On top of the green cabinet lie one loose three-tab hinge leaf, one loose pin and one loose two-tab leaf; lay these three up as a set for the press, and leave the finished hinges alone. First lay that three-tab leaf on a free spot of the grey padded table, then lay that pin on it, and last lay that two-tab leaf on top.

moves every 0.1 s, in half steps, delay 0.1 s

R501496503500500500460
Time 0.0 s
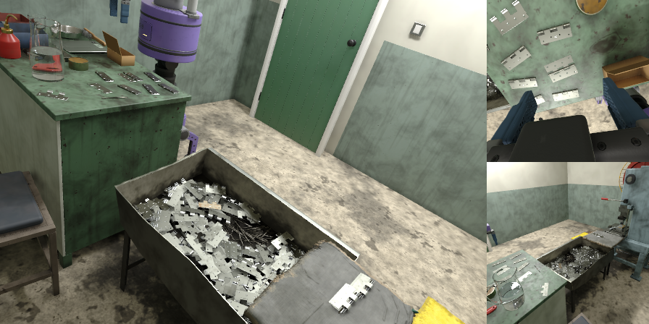C531 R385581618500600500434500575094e395477661

R500504496497498501460
R500514484496496502460
R501528471492494505460
R504542455489490507466
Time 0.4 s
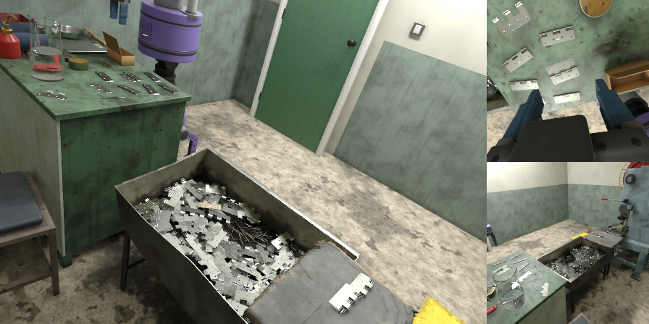C531 R385583615499600498433501574070e395479660

R504554444487486511500
R504560435484484511500
R505566433484484511500
R505566433483484513500
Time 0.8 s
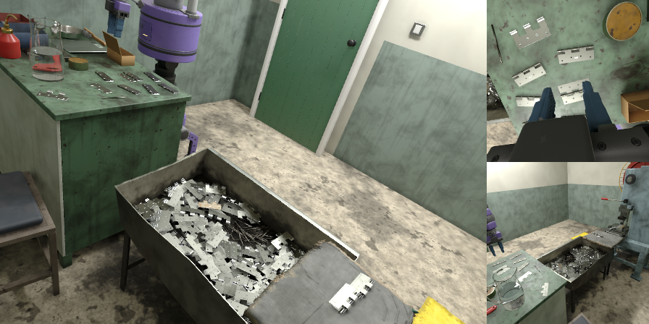C531 R386596602492599488425502567040e398489652

R505566430483484513500
R505564430483484513500
R503560437483486513500
R504552446486488512500
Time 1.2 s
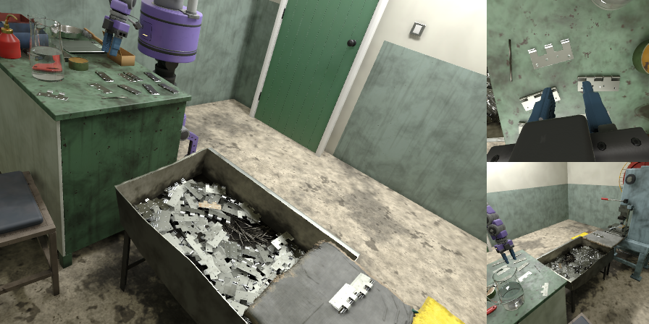C531 R387611586485596476418501557040e402505644

R504538455488490509500
R501528471492492505500
R502510485493496503500
R499502497
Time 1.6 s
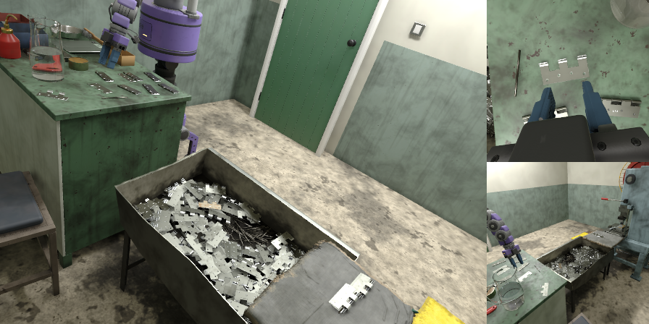C531 R387619577481593469414500552040e403517640

hold
hold
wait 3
R502494504
R501492505
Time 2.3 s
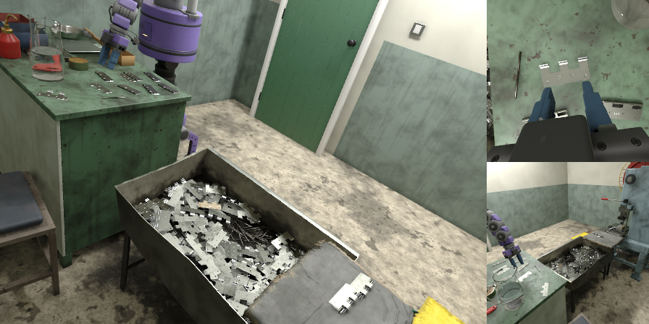C531 R387620577481593468414500552040e403518640

hold
hold
hold
R495508492500498500489
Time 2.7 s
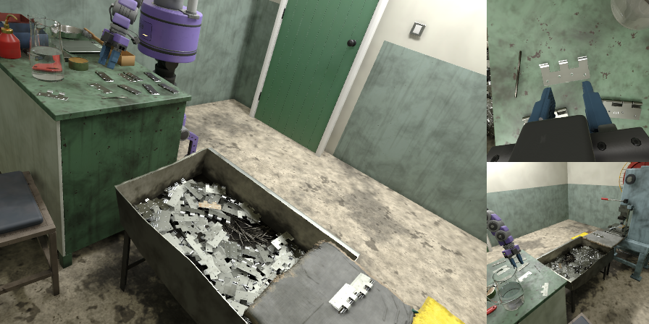C531 R387619577481593468414500552040e404518640

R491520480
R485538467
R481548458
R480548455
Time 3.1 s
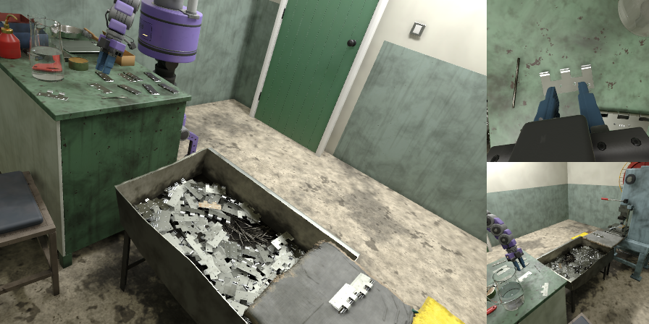C531 R385625572481593468414500551029e400525638

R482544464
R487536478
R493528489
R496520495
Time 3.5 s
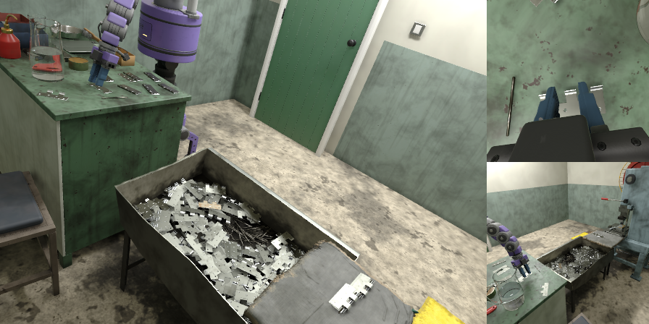C531 R382636564481593468414500551029e394542633

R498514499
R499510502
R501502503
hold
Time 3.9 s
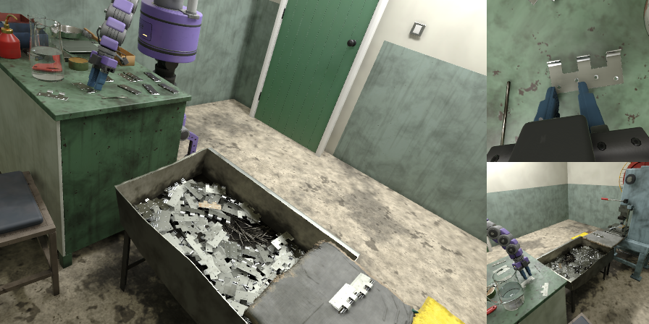C531 R381639564481593468414500551029e394544633

hold
hold
R499480502
R495462504
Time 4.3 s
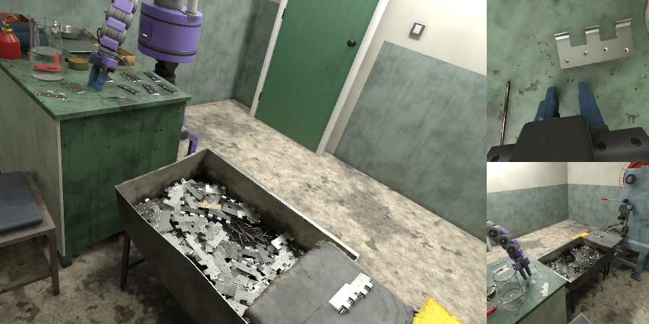C531 R381639564481593468414500551029e394544633

R480442514
R463430522
R451432531
R448442532
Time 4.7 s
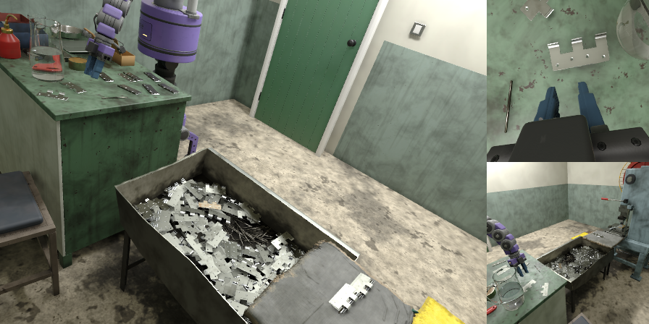C531 R376627567481593468414500551029e392533635

R457456525
R471470517
hold
R497494505
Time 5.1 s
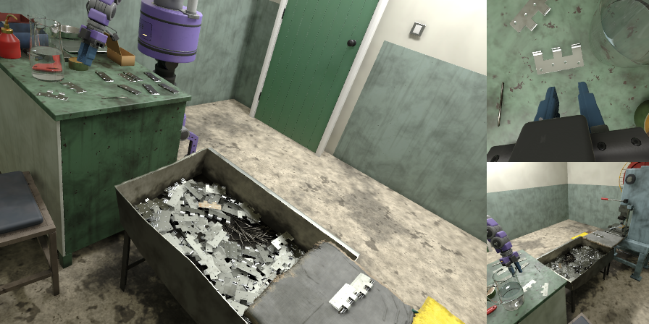C531 R368619572481593467414500551029e387523638

hold
hold
B502504500
B506515500
B509526500
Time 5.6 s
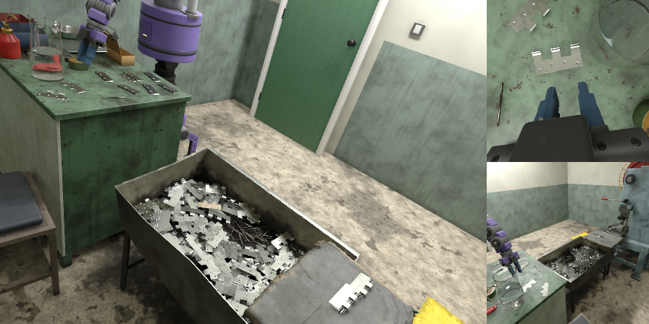C531 R368619572481593468414500551029e387522638

B510529500
B508522500
hold
hold
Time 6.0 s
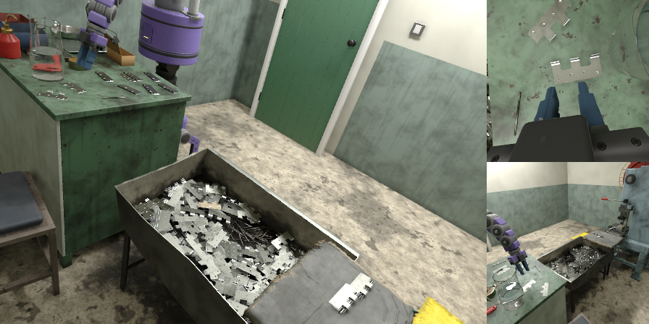C531 R373620560481593468414500551029e392523627

hold
hold
hold
hold
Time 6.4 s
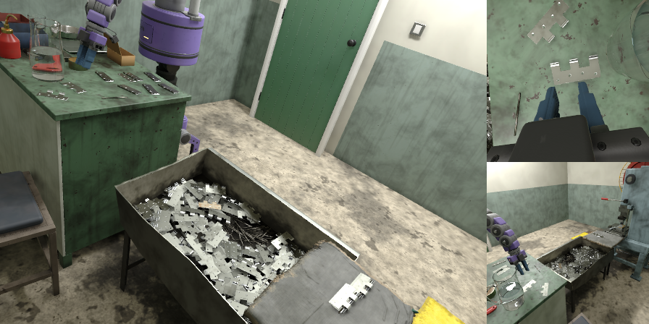C531 R371619562481593468414500551029e391521628

hold
hold
hold
hold
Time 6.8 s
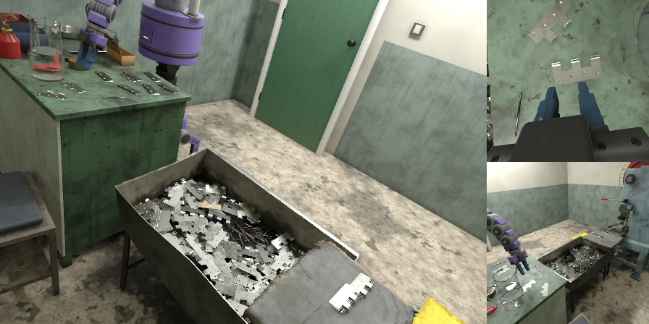C531 R372619561481593468414500551029e391523627

R492506498
R484520488
R472536476
R463544468
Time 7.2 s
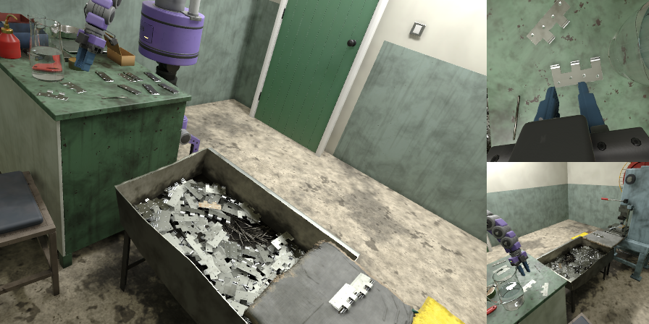C531 R370622560481593468414500551029e389526627

R462550470
R464544474
R475534483
R486526492
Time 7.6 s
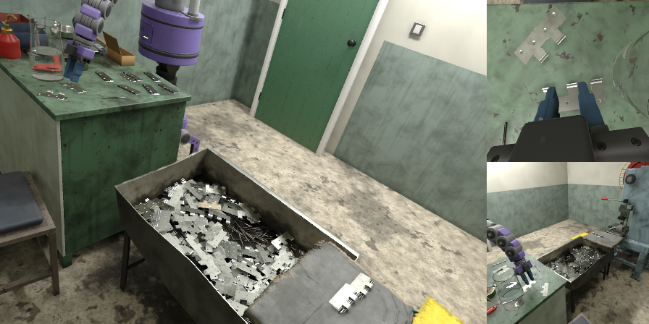C531 R362633553481593469414500551029e382542624

R495522497
R498518499
R499510502
hold
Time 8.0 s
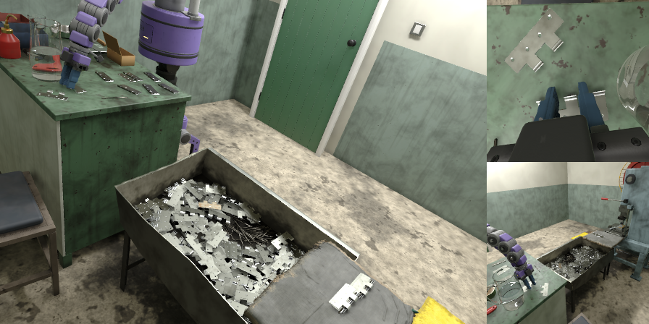C531 R360638551481593468414500551029e381550623

hold
hold
R501496503500498500470
hold
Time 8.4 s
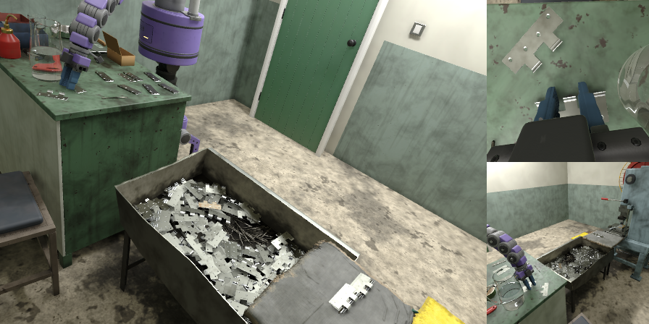C531 R360639551481593468414500551029e381550623

hold
hold
R502494501
R507482504
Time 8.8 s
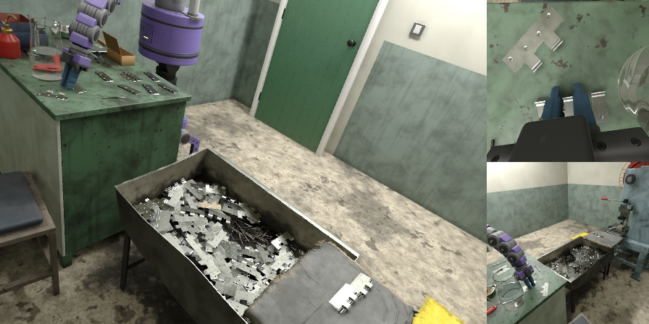C531 R360639551481593468414500551018e381550623

R515466507500502500500
R525448517501512498500
R532440529503524495500
R529456541505538491500
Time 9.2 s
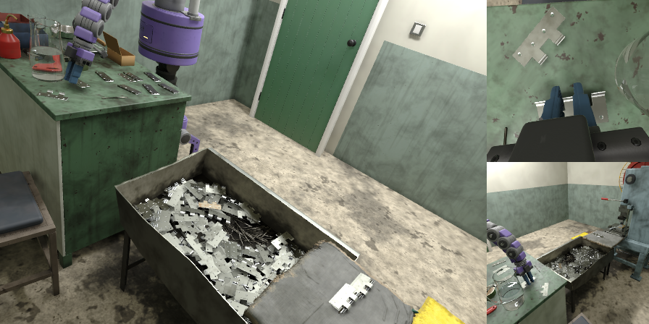C531 R364632554480593469417500556018e383542623

R521482550507552488500
R517498553507558488500
R515498556508560491500
R512496558509560493500
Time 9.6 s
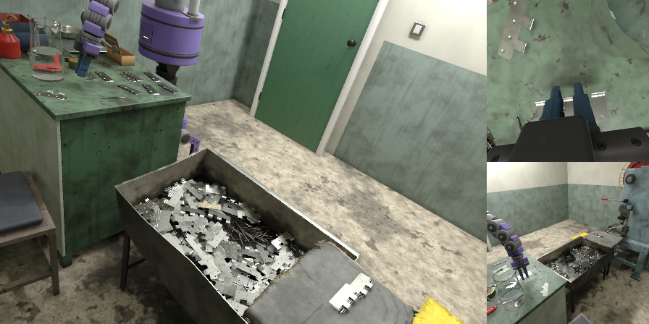C531 R369628564478596481444504583018e390532623

R506496555508560495500
R503498553507560497500
R501498557505560499500
R499498560506560501500
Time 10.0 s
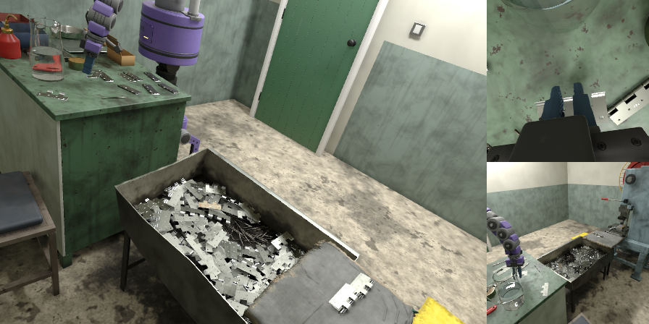C531 R370628575477597496485501599018e393528623

R500498558507560504500
R496498556506560506500
R495496558506560506500
R494494557505558510500
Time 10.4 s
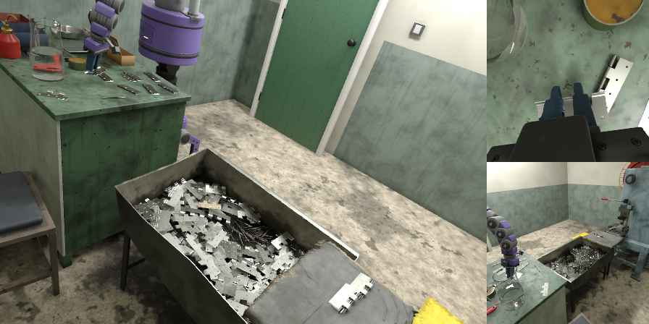C531 R370629588475596510529497596018e394527624

R492494556504558512500
R494496552504554512500
R496496549504546512500
R497496536504534509500
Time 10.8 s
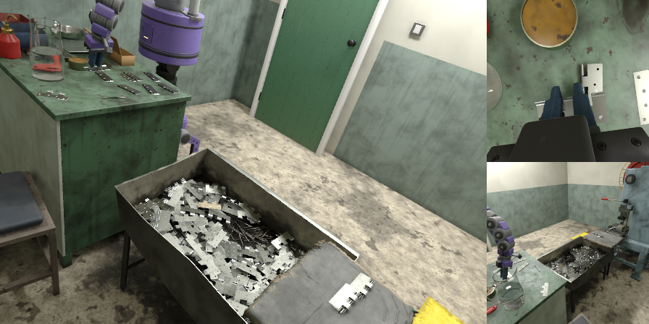C531 R368629599475594524565498576018e394526624

R498496522501522505500
R499496513501512503500
hold
hold
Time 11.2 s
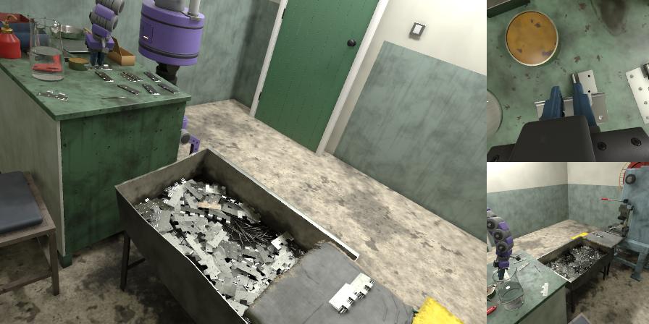C531 R368629603475593528576500565018e394526624

hold
B500501500
B500504500
B499508500
B498513501
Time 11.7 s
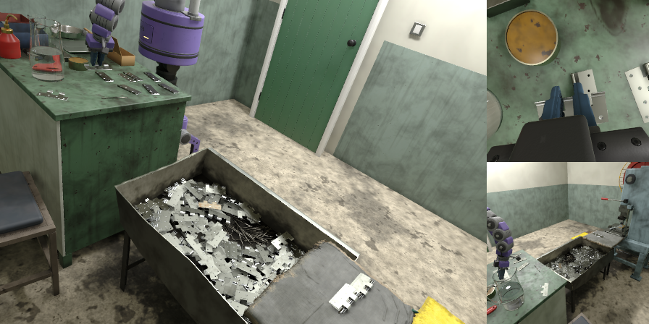C531 R368628603475593528576500565018e394526624

B497517501
B497521501
B497525501
B496528502
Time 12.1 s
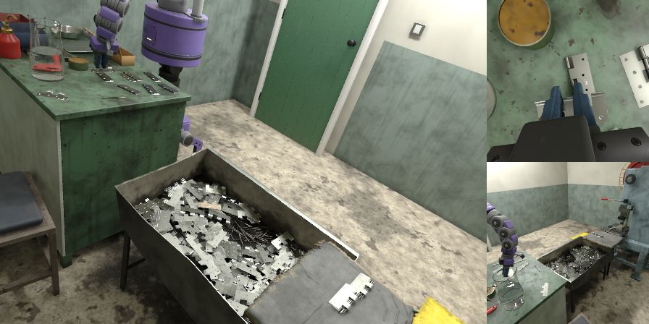C531 R375628597475593528575500566018e400526619

B496532502
B495536502
B495540502
B494544502
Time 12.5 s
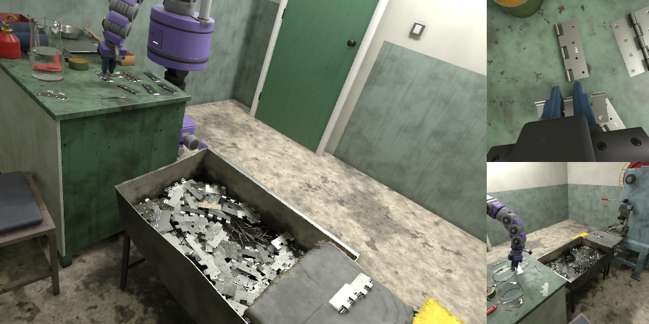C531 R387628587475593528575500566018e411526610

B494546502
B493550503
B492553503
B492556503
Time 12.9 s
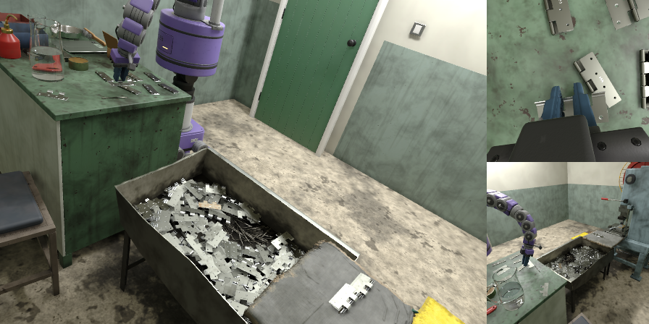C531 R404628573475593528575500567018e428526596

B492559503
B492561503
B491564504
B491565504
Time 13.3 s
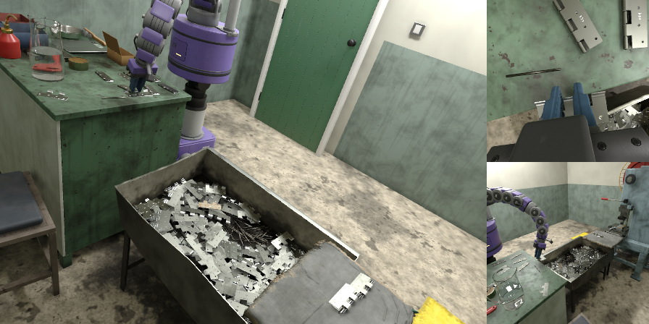C531 R425628556475593528574500567018e449526579

B491567503
B491569503
B490571504
B490573504
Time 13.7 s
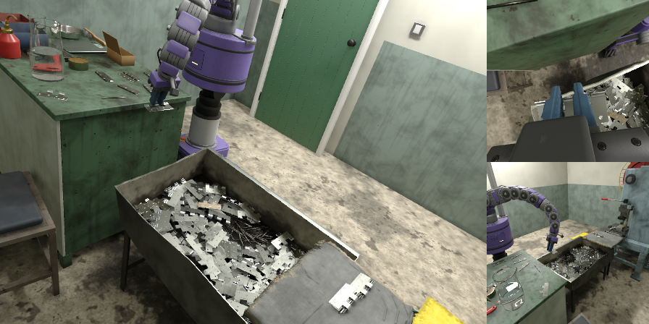C531 R450629536474593528573500568018e472526560

B490574504
B490575504
B489575504
B489575504
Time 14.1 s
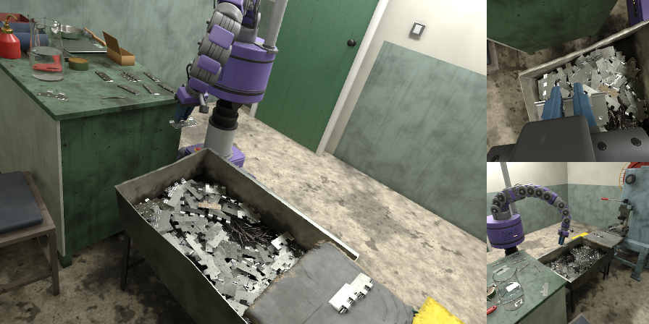C531 R477629515474593527572500569018e499526540

B490575504
B490575504
B490575504
B490574504
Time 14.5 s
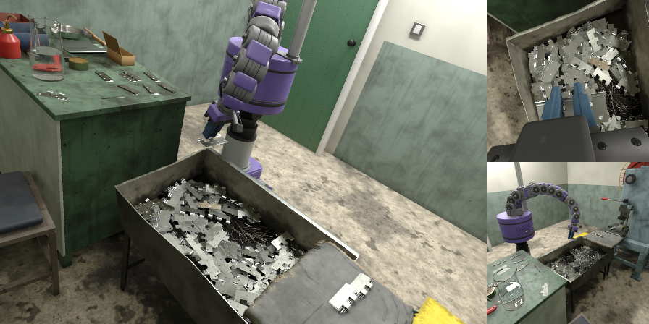C531 R505629494474593527572500570018e526526519

B490573504
B490572504
B490571504
B490569504
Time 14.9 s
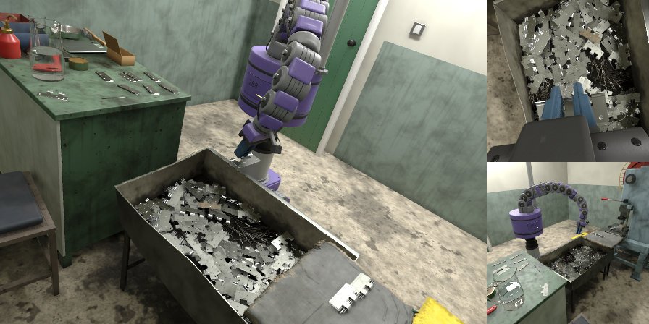C531 R532628474473593527571500571018e554526499

B491567504
R498496503 B491565503
B491563503
B492561503
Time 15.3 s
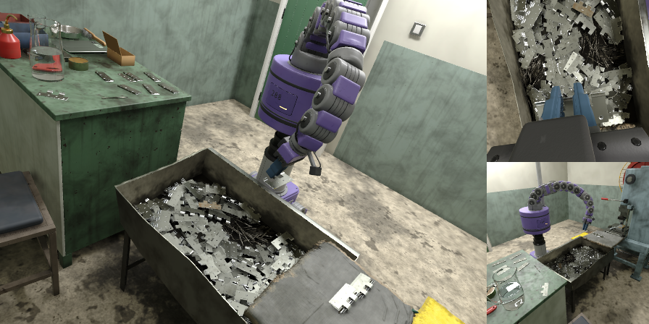C531 R558629456473593526570500572018e579526481

B492558503
B492555503
B493553503
B493550503
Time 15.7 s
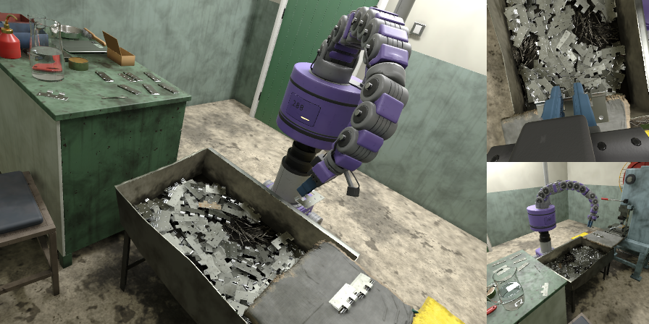C531 R579629441473593526569500572018e601526466

B493547503
B494543503
B495540502
B495536502
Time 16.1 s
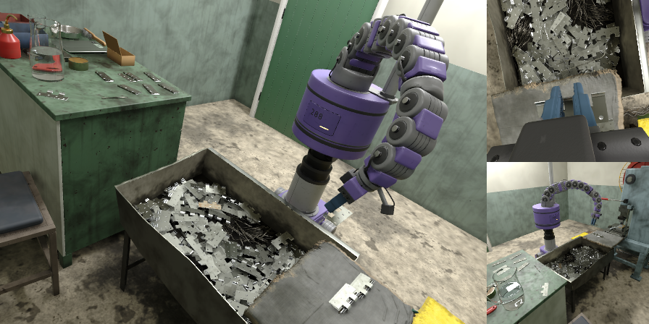C531 R597629428472593526569500573018e619526453

B496532501
B496528501
B497525501
B497521501
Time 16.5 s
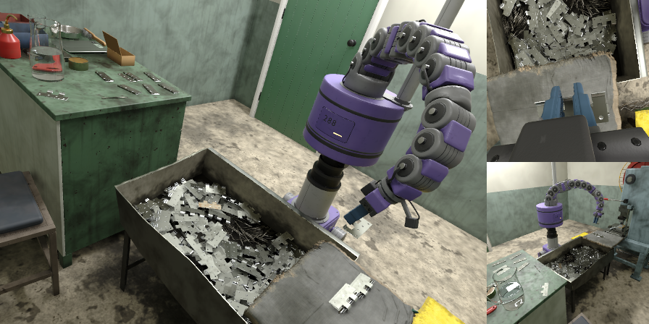C531 R609629420472593526568500573018e631526445

B498516501
B498512501
B499508501
hold
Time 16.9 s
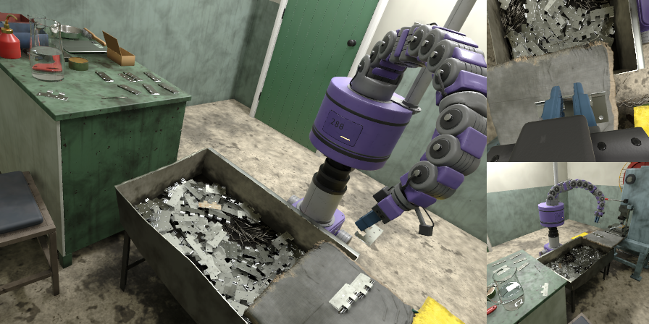C531 R615629416472593526568500573018e638526441

hold
hold
hold
hold
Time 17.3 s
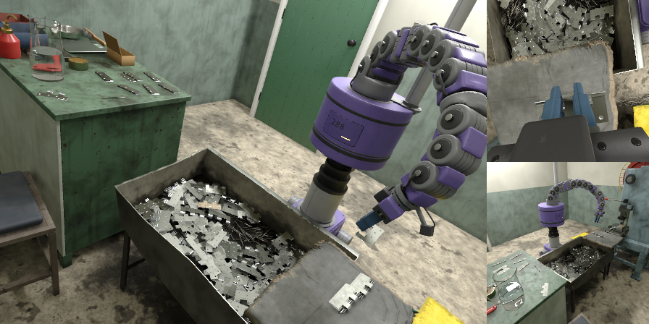C531 R615628416472593526568500573018e638526440

R500512504
R497530510
R491554515
R487574518498498499500
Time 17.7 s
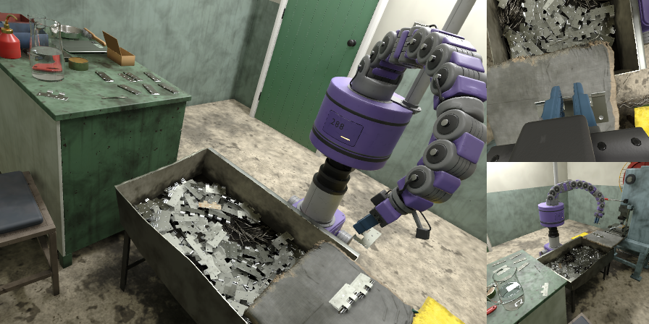C531 R614633417472593526568500573018e638529440

R485588521
R486592524500498500500
R486594524
R486596524498498499500
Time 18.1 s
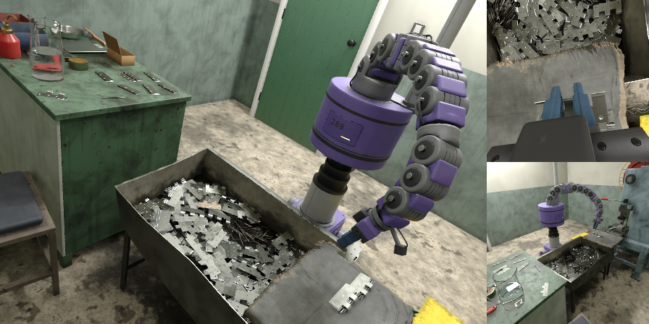C531 R611656422472592526567499574018e635549439

R486584520
R488572516497498501500
R493552508
R499534506
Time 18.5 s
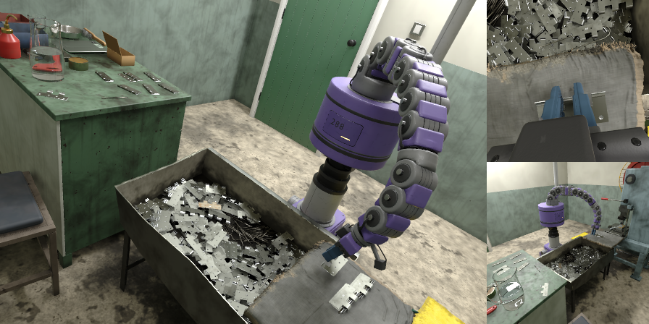C531 R608671425472592525567500575018e633561440

R500514504
R499502502
hold
hold
R501504503
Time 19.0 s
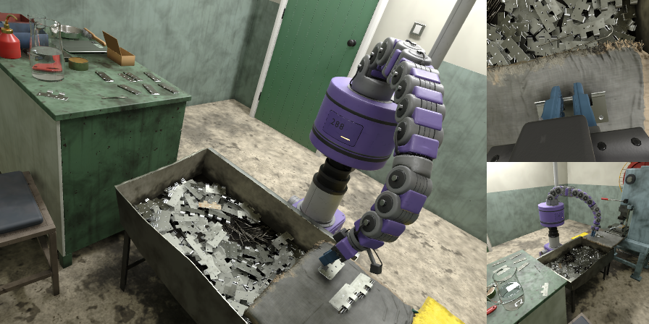C531 R608675425472593525566500575018e633566440

R501512503
R499516502
R499512502498498499500
R498506503
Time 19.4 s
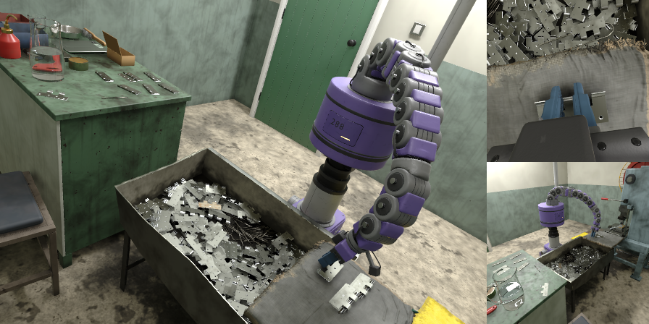C531 R608678425472593525566500575018e633568440

R499500502500500500510
R501498503500500500508
R501496503500500500500
hold
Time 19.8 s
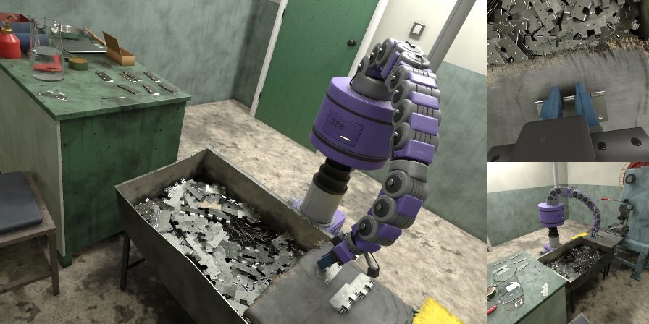C531 R608679425472593525566500575026e633570441

R499494502
R499480502
R493462503500498500500
R472446516499492497500
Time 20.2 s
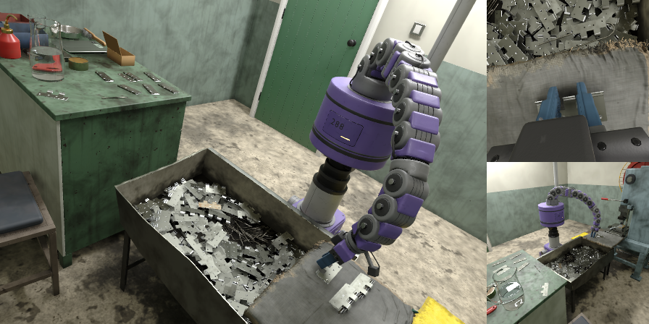C531 R608677426472593525566500575026e633568440

R446438531499484497500
R425444539498476496500
R414454546498472496514
R408462552499472495500
